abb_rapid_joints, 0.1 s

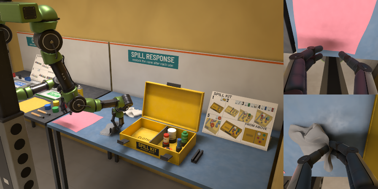R joints 23 10 73 41 -100 68, 485 -307 864, 1 7 -100, 0 -100 -7, 0, tips 0 -11 144, 12 3 146, -12 3 146. L joints -15 -11 108 38 -86 106, 380 71 927, 0 0 -100, 0 -100 0, 40, tips 0 29 145, 12 -28 146, -12 -28 147. Torso joints 782. Base. Camera -718 -1299 1736, 78 51 -38, 54 -84 -1
T_ROB_R: MoveAbsJ [23.2,10.0,73.1,40.6,-100.4,67.9], vmax, fine, tool0;
T_ROB_R: g_MoveTo 0.0;
T_ROB_R: Set_thumb [0.0,-11.1,144.3];
T_ROB_R: Set_index [11.5,2.7,145.7];
T_ROB_R: Set_middle [-11.5,3.3,146.3];
T_ROB_L: MoveAbsJ [-14.9,-11.3,108.0,38.4,-85.7,105.8], vmax, fine, tool0;
T_ROB_L: g_MoveTo 40.2;
T_ROB_L: Set_thumb [0.0,29.1,145.3];
T_ROB_L: Set_index [11.5,-28.1,146.3];
T_ROB_L: Set_middle [-11.5,-28.2,146.7];
Set_torso [781.8];
Set_base [0.0,0.0,0.0];

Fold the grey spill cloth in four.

T_ROB_R: MoveAbsJ [25.8,11.7,70.4,39.6,-101.3,65.2], vmax, fine, tool0;
T_ROB_R: Set_thumb [0.0,8.2,134.7];
T_ROB_R: Set_index [11.5,-11.0,138.7];
T_ROB_R: Set_middle [-11.5,-12.4,138.4];
T_ROB_L: g_MoveTo 40.1;
T_ROB_L: Set_thumb [0.0,29.4,145.4];
T_ROB_L: Set_index [11.5,-29.1,146.5];
T_ROB_L: Set_middle [-11.5,-29.1,146.7];
Set_base [0.0,0.1,0.0];
